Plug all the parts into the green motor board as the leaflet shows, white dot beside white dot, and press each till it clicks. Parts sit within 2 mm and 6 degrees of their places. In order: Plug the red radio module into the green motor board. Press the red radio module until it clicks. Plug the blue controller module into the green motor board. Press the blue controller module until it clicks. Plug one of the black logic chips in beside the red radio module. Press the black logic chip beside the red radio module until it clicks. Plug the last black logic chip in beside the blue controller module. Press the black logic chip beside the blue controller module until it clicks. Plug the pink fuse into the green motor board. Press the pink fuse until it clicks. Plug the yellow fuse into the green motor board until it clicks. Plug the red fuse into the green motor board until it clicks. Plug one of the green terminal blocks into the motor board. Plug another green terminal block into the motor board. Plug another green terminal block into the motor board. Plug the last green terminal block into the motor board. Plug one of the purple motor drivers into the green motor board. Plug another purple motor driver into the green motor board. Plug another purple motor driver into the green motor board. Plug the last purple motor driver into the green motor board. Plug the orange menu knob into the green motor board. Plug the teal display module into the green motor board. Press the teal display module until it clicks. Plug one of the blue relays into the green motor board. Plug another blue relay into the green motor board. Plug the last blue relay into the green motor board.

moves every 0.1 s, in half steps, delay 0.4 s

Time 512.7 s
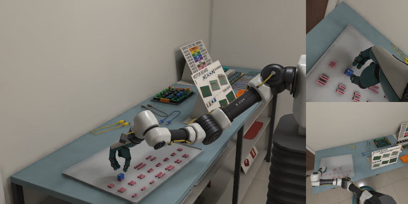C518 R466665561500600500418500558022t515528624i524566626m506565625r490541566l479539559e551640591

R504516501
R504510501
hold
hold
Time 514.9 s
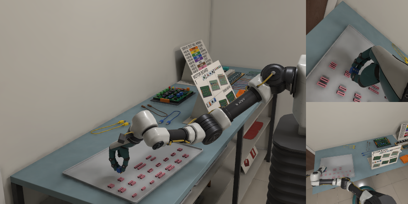C518 R465662561501600499419502558012t515533624i523559626m507560625r490541561l479540555e550638591

R472390545484484494500
R475390548483484495500r499501498l500501499
R477392552481484494500
R483394555480484495500
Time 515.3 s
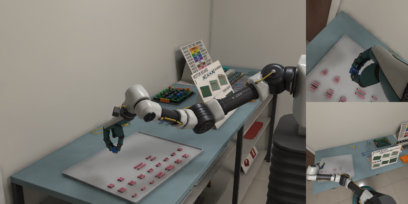C518 R460642568507599491414510550012t515533624i523559626m507560625r491541558l479540553e543626595

R486394560480484495500r500501499l500501499
R495398563480484498500
R500402562480484498500
R507416558481486497500
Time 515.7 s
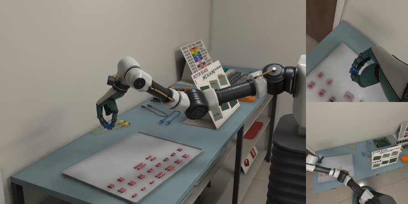C518 R455622576512597480410519539012t515533624i523559626m507560625r490542556l479541552e538612598

R511432548483486495500
R511460526
R509482511
hold
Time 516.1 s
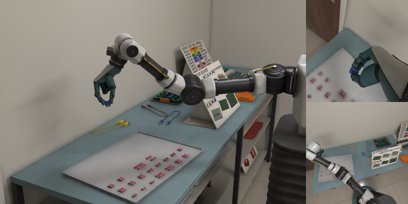C518 R454604588517594469407526527012t515533624i523559626m507560625r490543556l478542551e535598600

hold
hold
R504496501
hold
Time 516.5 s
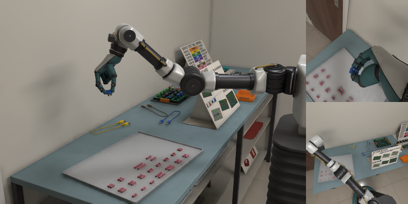C518 R454600591520592466407528522012t515533624i523559626m507560625r490543556l478542551e535593600

B496499499
B491497498
B486496496
B482494494
B478493493
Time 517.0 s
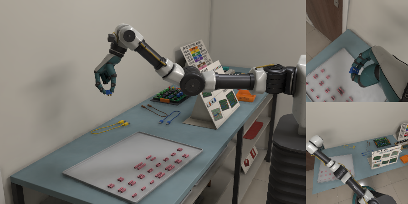C518 R454599591520592466407528522012t515533624i523559626m507560625r490543556l478542551e535593601

B474492492
B469491491
B464489490
B461488489
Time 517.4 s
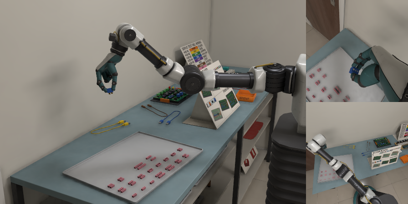C518 R455599600519592466407528523012t515533624i523559626m507560625r490543556l478542551e537593610

B457487487
B454486486
B451485485
B449484485
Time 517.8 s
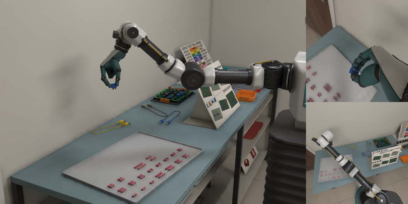C518 R459599623518592465408528526012t515533624i523559626m507560625r490543556l478542551e540593628

B446484484
B444483483
B441483483
B440482483
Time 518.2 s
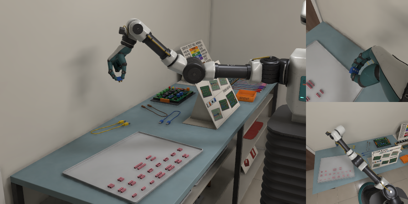C518 R463599648517592465409528529012t515533624i523559626m507560625r490543556l478542551e545593654

B438482482
B439482481
B438481481
B438481482
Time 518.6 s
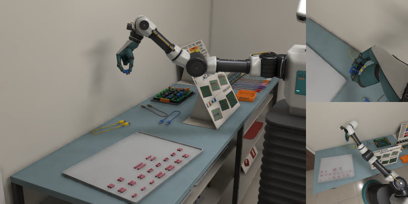C518 R470599682515592464410528534012t515533624i523559626m507560625r490543556l478542551e553593685

B439482482
B439482482
B440482482
B441483483
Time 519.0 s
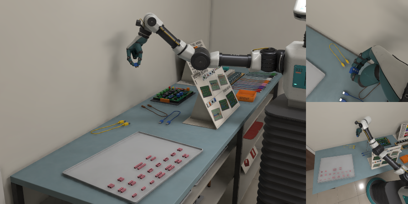C518 R481599718513592463412528538012t515533624i523559626m507560625r490543556l478542551e563593717

B445484484
B447484484
B449484485
B451485485
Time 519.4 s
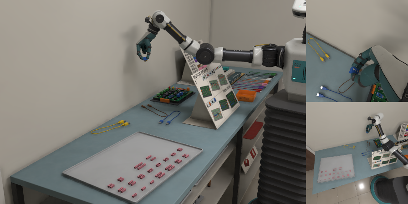C518 R494599758511592462414528544012t515533624i523559626m507560625r490543556l478542551e575593747

B454486486
B457487487
B461488489
B465490490
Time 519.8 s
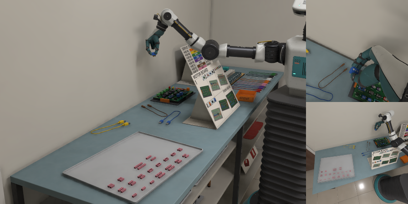C518 R504599784509592462416528547012t515533624i523559626m507560625r490543556l478542551e585593773

R504498496 B469491491
B474492492
B478493493
B482494495
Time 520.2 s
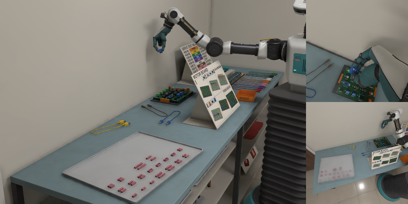C518 R516599810508592461418528550012t515533624i523559626m507560625r490543556l478542551e595593793

B487496496
B492497498
hold
hold
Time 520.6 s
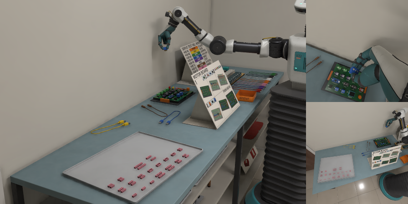C518 R521599822507592461419528552012t515533624i523559626m507560625r490543556l478542551e601593804

hold
hold
hold
hold
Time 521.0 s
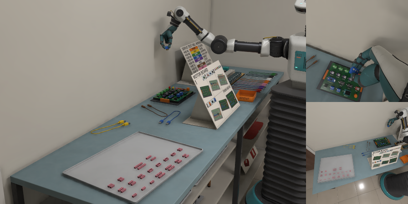C518 R523599826507592461419528552012t515533624i523559626m507560625r490543556l478542551e602593807

R503522494500498500500
R498548487501496499500
R496572478507494498500t500508498i500496499
R499580472510494498500
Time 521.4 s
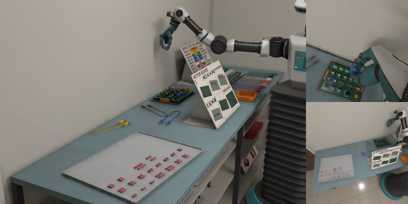C518 R523599825507592461419528552012t515533624i523559626m507560625r490543556l478542551e602593807

R504584463514494496500
R511584456517494496500
R516586447521496498500
R520590440524496500500
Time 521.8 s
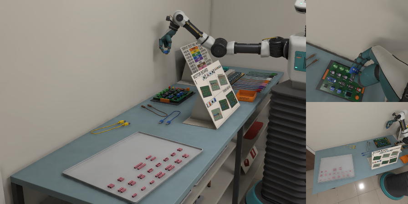C518 R521609823509593464418527551012t515533624i524559626m507560625r490543556l478542551e605603813

R525590439524496503500
R531590436523494505500
R535588437520494508500
R539586436518494510500
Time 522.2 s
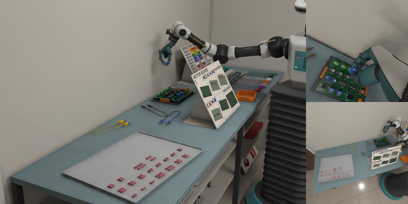C518 R523627814512596476417523551012t514533624i524559626m507560625r490543556l478542551e610613821

R544582440515494513500
R544572443511494515500
R536560454508496515500
R527548465505496513500
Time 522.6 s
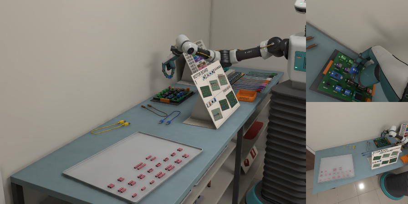C518 R528644803509599492415512551012t514533624i524559626m507560625r490543556l478542551e617621826

R516532479
R508516491500498503500
hold
hold
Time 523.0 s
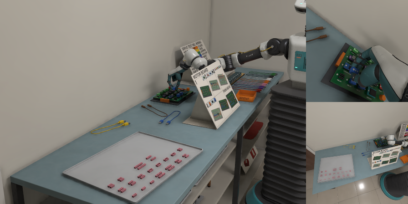C518 R535659792498600500413499548012t514533624i524559626m507560625r490543556l478542551e622630828

hold
R501502499500502500500
R500510497
R500516497501504499500
